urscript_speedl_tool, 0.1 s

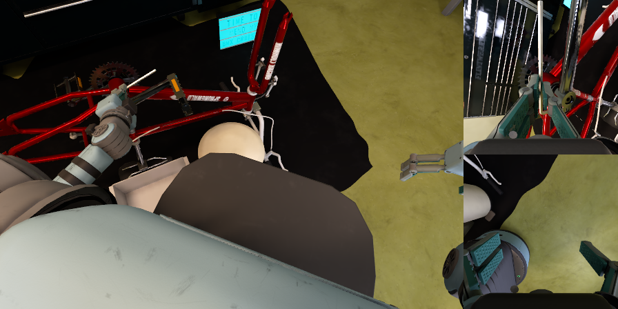R 475 563 197, 0 100 0, 94 0 -35, 120. L -310 555 455, -25 40 88, 42 86 -27, 5. Camera 1192, 0 90 43, 100 0 0

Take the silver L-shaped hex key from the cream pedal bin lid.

speedl(in_tool([0.000, 0.000, 0.000, 0.00, 0.00, 0.00]), a=5) # right
rq_move(0) # right
speedl(in_tool([0.001, 0.008, -0.004, 0.00, 0.00, 0.00]), a=5) # left
rq_move(255) # left
